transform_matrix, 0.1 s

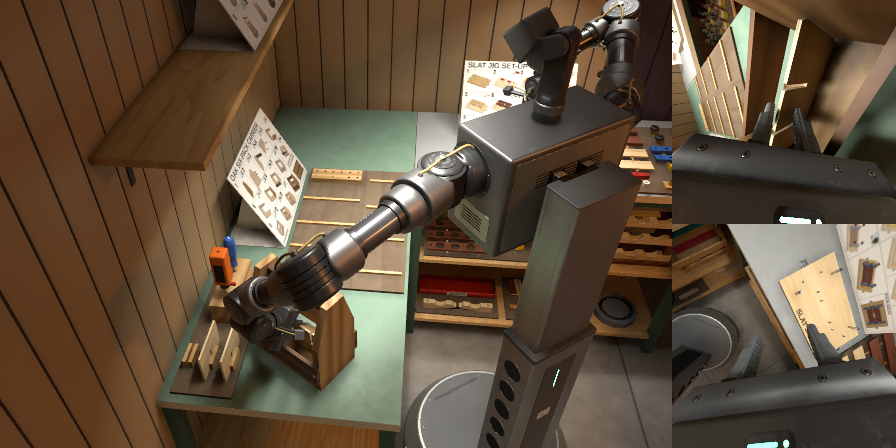R 430 -333 259, 33 -9 -94, 61 -74 29, 62. L 176 581 96, 25 -63 -73, -27 68 -68, 26. Base. Camera -741 923 1264, 68 -34 -65, -47 -88 -3
right matrix: 0.719 0.610 0.335 0.430 0.668 -0.739 -0.087 -0.333 0.194 0.286 -0.938 0.259; gripper: 0.062
left matrix: -0.928 -0.274 0.253 0.176 -0.373 0.682 -0.629 0.581 0.000 -0.678 -0.735 0.096; gripper: 0.026
base: 0.000 0.000 0.000

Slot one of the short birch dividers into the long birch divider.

left matrix: -0.928 -0.274 0.253 0.176 -0.373 0.682 -0.629 0.583 0.000 -0.678 -0.735 0.096
